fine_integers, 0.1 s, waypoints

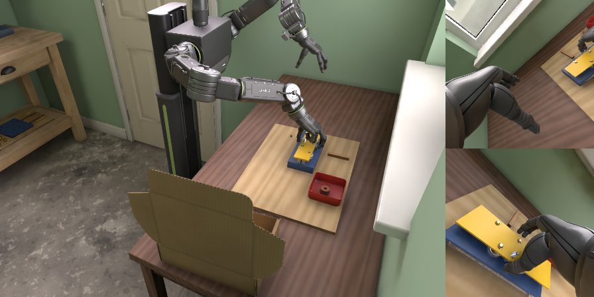R 596 -214 68, -2 0 -100, 100 1 -2, 64, tips 13 1 105, 20 78 105, 5 78 105, -8 34 55, -18 33 50. L 517 17 245, 0 0 -100, -100 0 0, 81, tips 13 10 103, 18 -89 104, 3 -90 105, -11 -90 102, -24 -88 86. Base. Camera 771 -1215 770, -37 71 -60, 90 44 -3
59642,-21387,6782,-21995,-22235,115,6402,1263,113,10471,1977,7756,10529,537,7793,10526,-798,3376,5487,-1784,3275,4979,51667,1674,24453,22222,-22197,-46,8060,1264,1034,10330,1774,-8905,10425,337,-8956,10524,-1054,-9010,10210,-2367,-8789,8573,0,0,0

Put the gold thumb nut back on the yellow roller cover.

59491,-21514,9585,-22087,-22256,-30,6470,1263,44,10473,1973,7776,10527,543,7858,10461,-804,3335,5452,-1751,3351,4902,51654,1677,24471,22224,-22200,-25,8060,1264,1034,10330,1774,-8905,10425,337,-8956,10524,-1054,-9010,10210,-2367,-8789,8573,5,-23,-6
